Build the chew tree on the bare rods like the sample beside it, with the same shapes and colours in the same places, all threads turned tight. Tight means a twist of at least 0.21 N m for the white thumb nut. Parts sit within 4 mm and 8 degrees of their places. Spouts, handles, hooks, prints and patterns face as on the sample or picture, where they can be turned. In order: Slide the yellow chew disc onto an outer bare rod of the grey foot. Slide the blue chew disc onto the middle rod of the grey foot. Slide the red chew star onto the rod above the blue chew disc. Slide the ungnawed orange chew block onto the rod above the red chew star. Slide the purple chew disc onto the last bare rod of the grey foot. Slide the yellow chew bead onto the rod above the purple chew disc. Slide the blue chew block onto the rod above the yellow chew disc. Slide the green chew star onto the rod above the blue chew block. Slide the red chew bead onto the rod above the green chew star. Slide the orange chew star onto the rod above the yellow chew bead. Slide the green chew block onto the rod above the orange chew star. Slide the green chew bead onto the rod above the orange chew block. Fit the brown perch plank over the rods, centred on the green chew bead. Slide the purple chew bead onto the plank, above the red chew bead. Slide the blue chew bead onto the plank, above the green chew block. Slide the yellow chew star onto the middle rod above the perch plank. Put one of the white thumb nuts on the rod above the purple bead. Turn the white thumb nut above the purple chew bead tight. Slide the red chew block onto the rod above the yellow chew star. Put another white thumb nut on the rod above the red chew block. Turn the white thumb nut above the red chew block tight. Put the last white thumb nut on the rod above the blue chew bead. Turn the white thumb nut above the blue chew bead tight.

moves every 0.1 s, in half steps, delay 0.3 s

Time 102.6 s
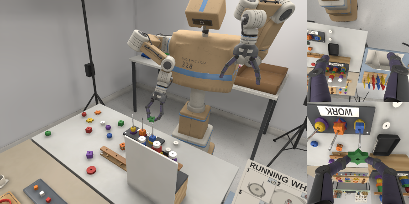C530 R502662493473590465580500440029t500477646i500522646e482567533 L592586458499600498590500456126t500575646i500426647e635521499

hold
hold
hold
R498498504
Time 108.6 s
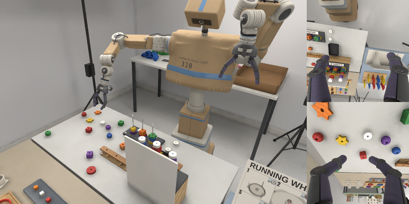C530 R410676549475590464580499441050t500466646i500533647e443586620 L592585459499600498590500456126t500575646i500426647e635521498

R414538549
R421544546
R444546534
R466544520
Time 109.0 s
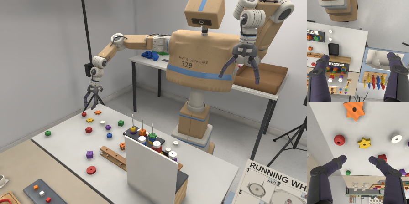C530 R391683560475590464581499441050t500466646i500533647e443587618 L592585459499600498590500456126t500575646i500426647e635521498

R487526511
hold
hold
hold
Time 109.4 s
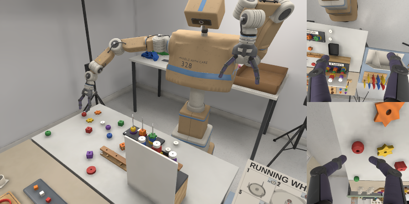C530 R380693566475590464581499441050t500466646i500533647e441594607 L591585459499600498590500456126t500575646i500426647e636521498

hold
hold
R504496498
R506494499
hold
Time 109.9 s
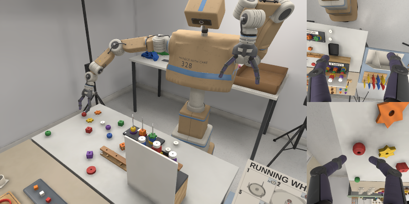C530 R380693566474590464580500440050t500466646i500533647e441594607 L592585459499600498590500456126t500575646i500426647e636521498

hold
hold
R504508500t500502500i500496500
R504522500t500506499i500490498
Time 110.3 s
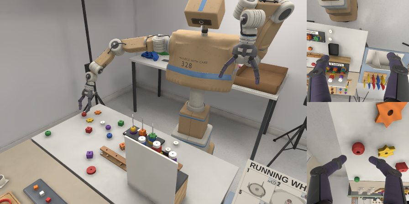C530 R380693566474590464580500440050t500466646i500533647e441594608 L592585459499600498590500456126t500575646i500426647e636521498

R504528500t500503500i500496500
R502526500t500499500i500502500
R502522500i500505501
R504518500
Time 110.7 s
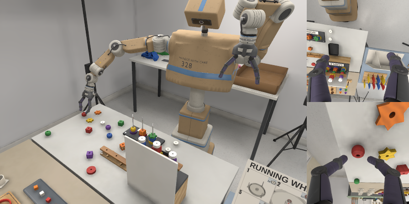C530 R380697566474590464580499440039t500470645i500526646e441597605 L592585459499600498590500456126t500575646i500426647e636521498

R504508502
hold
hold
Rt500505500i500494500
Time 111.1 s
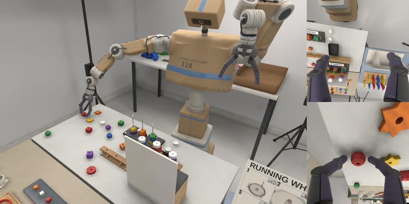C530 R380702566474590464580499440046t500468646i500531647e442601603 L592585459499600498590500456126t500575646i500426647e636521498

Rt500501500i500498500
Rt500504500i500493499
Rt500504500i500495500
hold
Rt500504500i500496500
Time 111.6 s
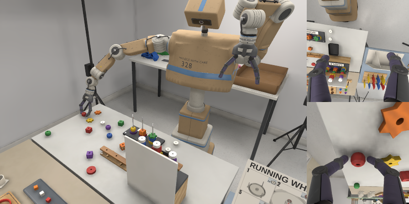C530 R380702566474590464580500440040t500470646i500527646e442601603 L592585459499600498590500456126t500575646i500426647e636521498

Rt500504500i500496500
Rt500504500i500497500
Rt500502500i500496499
Rt500505499i500490497
Rt500508497i500485495
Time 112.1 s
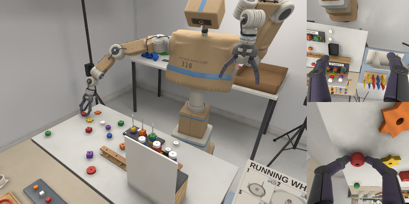C530 R380702566474590464580500440031t500476646i500523647e442601603 L592585459499600498590500456126t500575646i500426647e636521498

Rt500509497
R504492500t500510497i500485495
R508466497
R515436494
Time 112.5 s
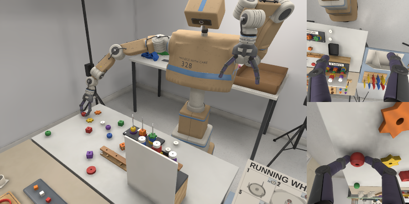C530 R380702566474590464580500440028t500476646i500521646e442601603 L592585459499600498590500456126t500575646i500426647e636521498

R536416482
R560410468
R581418457
R592434450
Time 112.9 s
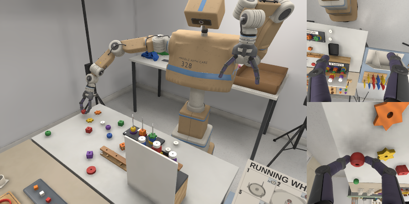C530 R382694565474590464580500440028t500476646i500521646e441596607 L592585459499600498590500456126t500575646i500426647e636521498

R599450444
R599460442
R601464443
R603464443
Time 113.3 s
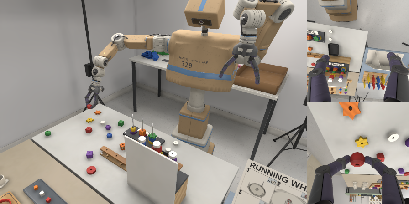C530 R400678554473590464580500440028t500476646i500521646e443587620 L592585459499600498590500456126t500575646i500426647e635521498

R603464443
R601464443
R601464443
R601462443
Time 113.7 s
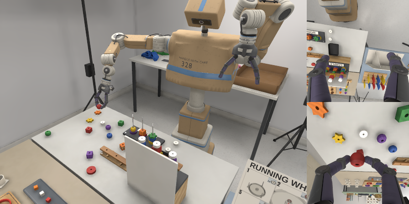C530 R418672543473590464580500440028t500476646i500521646e443586619 L592585459499600498590500456126t500575646i500426647e635521498

R601462445e491474400
R601464443e495468381
R599466444
R603468443e523464366
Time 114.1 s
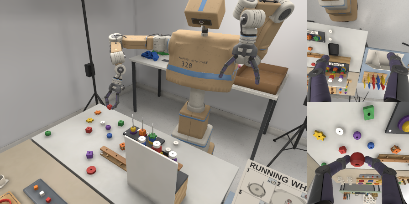C530 R441665530474590464581500441028t500476646i500521646e439583602 L592585459499600498590500456126t500575646i500426647e635521498

R605472441e542446358
R605474441e562434358
R605478443e579432368
R605482443e590452379
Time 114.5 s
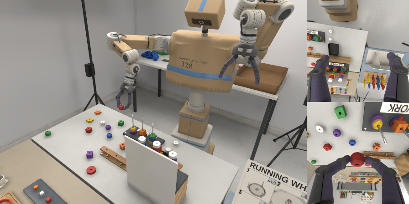C530 R458659519474590464581500441028t500476646i500521646e441578582 L592585459499600498590500456126t500575646i500426647e635521498

R605486441e596464394
R605492443e602472409
R603500443e603490419
R598512446e594512430
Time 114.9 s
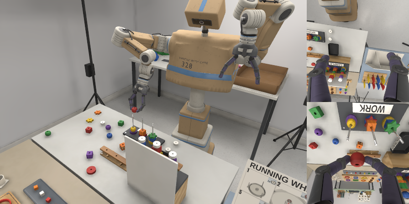C530 R481655505473590465580500440028t500476646i500521646e461563550 L592585459499600498590500456126t500575646i500426647e635521498

R575528460e570528447
R545536479
R519526492
hold
